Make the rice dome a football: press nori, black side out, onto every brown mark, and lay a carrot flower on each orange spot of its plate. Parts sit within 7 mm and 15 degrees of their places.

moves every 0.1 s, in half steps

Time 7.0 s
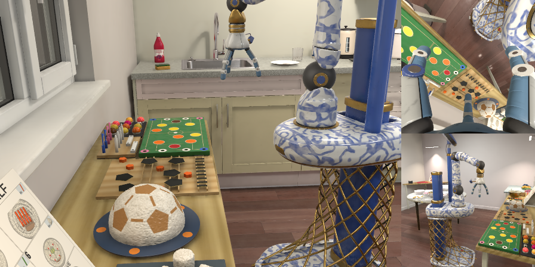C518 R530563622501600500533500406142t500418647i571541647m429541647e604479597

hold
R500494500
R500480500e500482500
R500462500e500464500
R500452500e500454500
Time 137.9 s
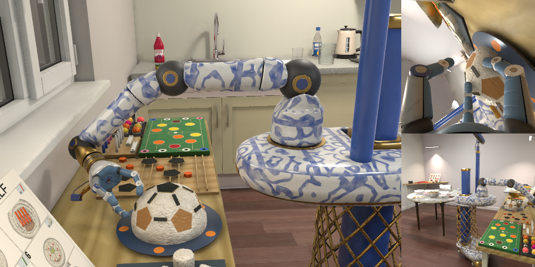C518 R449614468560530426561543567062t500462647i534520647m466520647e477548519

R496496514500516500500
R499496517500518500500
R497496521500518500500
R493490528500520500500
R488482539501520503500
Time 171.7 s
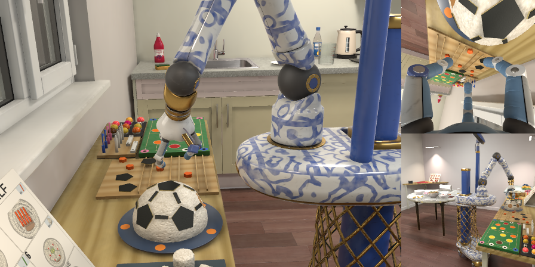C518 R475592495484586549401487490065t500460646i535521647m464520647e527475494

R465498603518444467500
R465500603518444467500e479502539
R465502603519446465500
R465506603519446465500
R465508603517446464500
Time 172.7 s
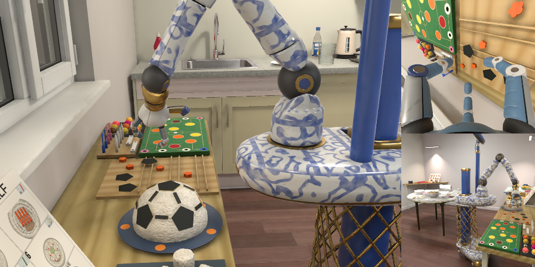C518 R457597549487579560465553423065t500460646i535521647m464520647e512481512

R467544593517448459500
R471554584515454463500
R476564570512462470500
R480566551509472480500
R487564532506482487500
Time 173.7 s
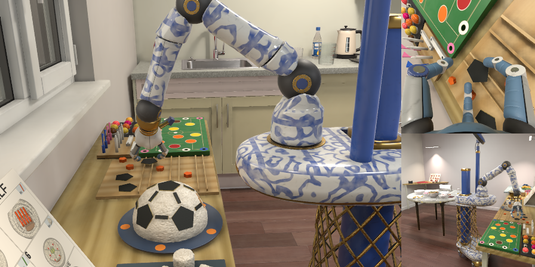C518 R450620571487575564516566426065t500460646i535521647m464520647e493500520

hold
hold
R500500500
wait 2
R500510500500502500500t500505500i495497500m505497500
R500520500500504500500t500511500i491494500m510494500
R500516500500504500500t500511500i490494500m511494500
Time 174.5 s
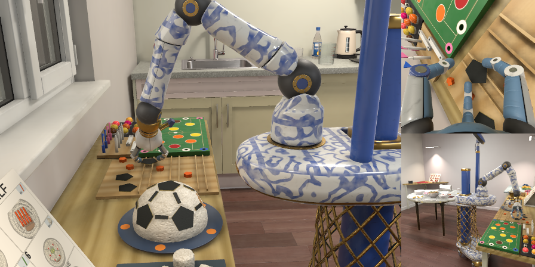C518 R450622571488575565515566426056t500465646i531518647m469518647e492502520

Rt500503500i496497499m505497499
Rt500504499i492497498m508497498
Rm508497497
Rt500503499i492497498
R500500500
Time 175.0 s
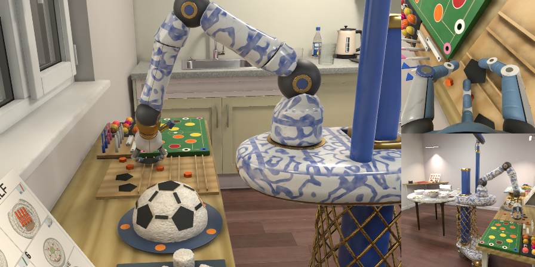C518 R450623571488575565515566426045t500473645i529514647m471513647e491503520

hold
Rm508499498
hold
hold
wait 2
R501488498
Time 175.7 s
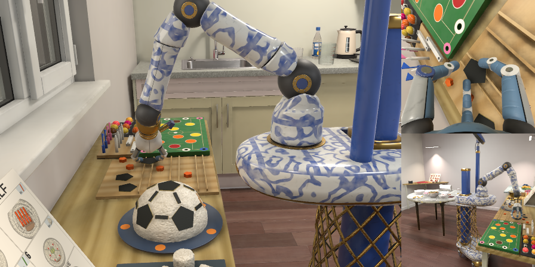C518 R450623571488575565515566426044t500473645i529514647m472513647e491503520

R503474493
R510462478493502501500
R518456462486502502500
R528460447474504503500
R534466437465506503500
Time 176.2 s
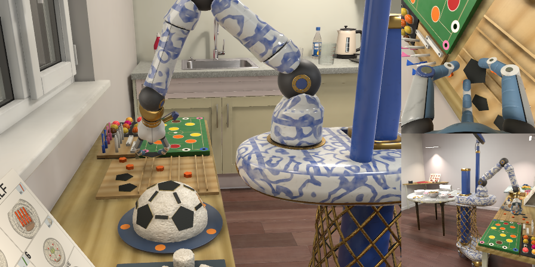C518 R454614562488583555512556418044t500473645i529514647m472513647e500492520

R538472429459508503500
R538478425457508502500
R539484423455510501500
R539488423454510498500
R539490423454510498500
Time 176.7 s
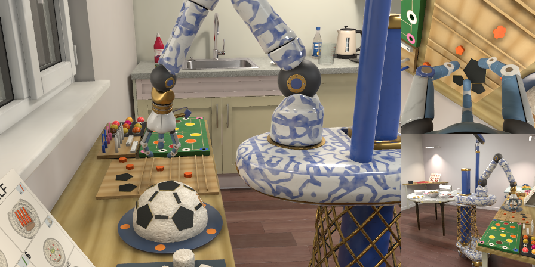C518 R464609542490597522504522403044t500473645i529514647m472513647e514481529

R540494421454510498500
R538498420454510498500
R538502420454510498500
R536506420455510496500
R533508421455508496500
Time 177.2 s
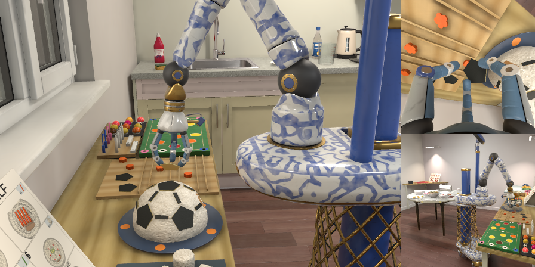C518 R474609520492599485495485401044t500473645i529514647m472513647e523480541

R531512422456508495500
R528518427459508494500
R521522432469506496500
R515526441479504499500
R508524455487502498500
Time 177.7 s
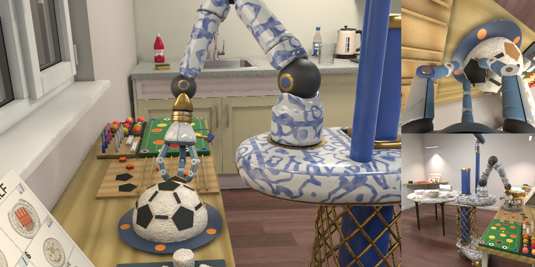C518 R480615502493592460489460409044t500473645i529514647m472513647e520489555

R504520473
R499510488
R500504496
hold
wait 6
R497502501
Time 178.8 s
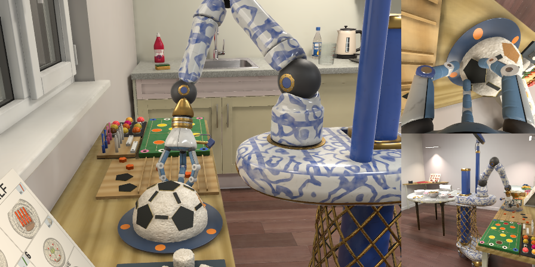C518 R480617500493591459488458410044t500473645i529514647m472513647e517491555

R495504502497500501500
R496504498
R498504495
R500504491500498500500
R499504493
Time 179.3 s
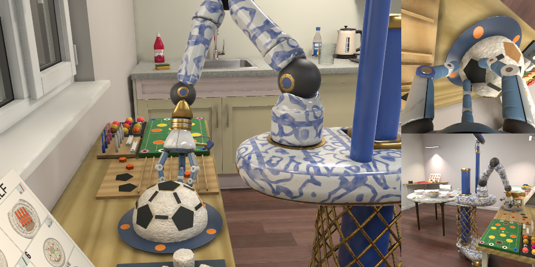C518 R479618499493590458489457410044t500473645i529514647m472513647e516493556

hold
R499502497i492499498
hold
hold
hold
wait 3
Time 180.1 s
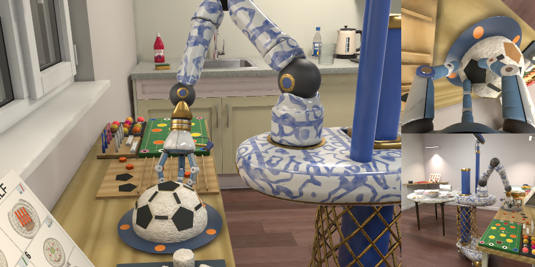C518 R479618498493590458489457410044t500473645i529513646m472513647e515493556

R499502497
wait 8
R501502498
hold
hold
hold
hold
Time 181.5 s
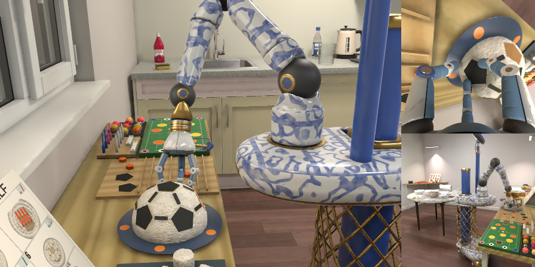C518 R479618498493590458489457410043t500473645i528513646m472513646e515493556

hold
hold
R499500502
R500498504
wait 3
Ri493499498
Rt500497501i496501499m504501499
Rt500491501i502504500m497504500
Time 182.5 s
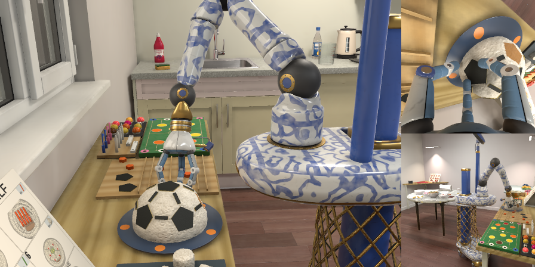C518 R479618498493590458489457410044t500472645i528513646m472513646e515493556

Rt500487501i506507500m493507500
Ri507507500m492507500
Ri507506500m493506500
Ri506505500
Ri503502500m497504500
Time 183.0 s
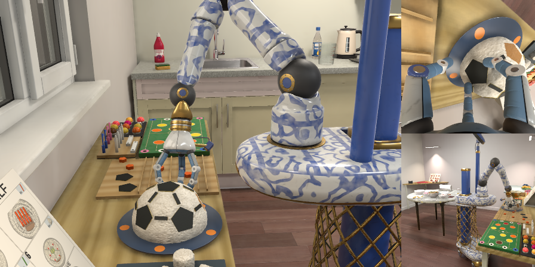C518 R479618499493590458489457410066t500460646i535520646m464521646e515493556

Rm500501500
R499492506m501499500
R498484514i500500501
R491474529502492501500i499499500
R479470539506482501500
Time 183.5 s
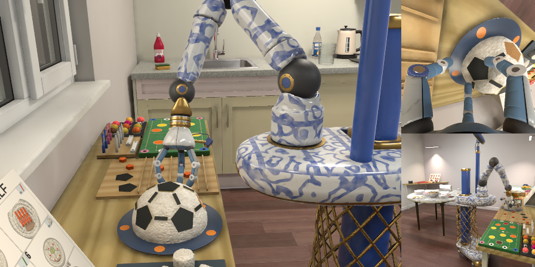C518 R478615501494591458491458410067t500460646i537521647m464521646e518492557

R457472548512470503500i499499500
R436478551514462502500
R420490553514454502500
R412504549515450501500
R416520542515452501500
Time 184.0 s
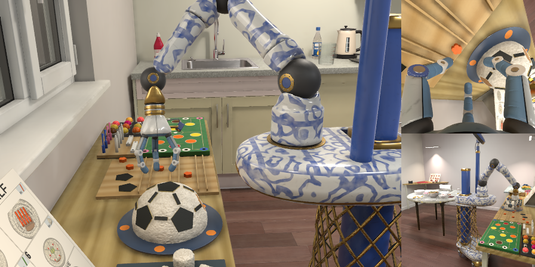C518 R462611515506595469524468408066t500460646i536520647m465521646e514497559

R426532536513458500500
R446540525509468500500
R466544515506478501500
R484538506504488502500
R494528504
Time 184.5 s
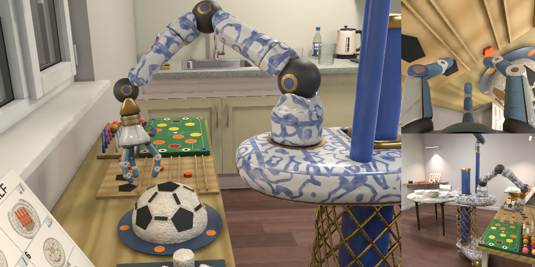C518 R450620521513597477547474416066t500459646i536520647m465521646e501510558

R500514500
hold
hold
R500500500
hold
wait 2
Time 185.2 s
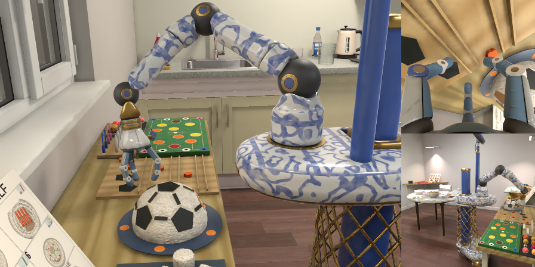C518 R450623521513597478548475416066t500459646i536520647m465521646e501511557

R500506500
R499512502
R499514502
R498510499
R497506496
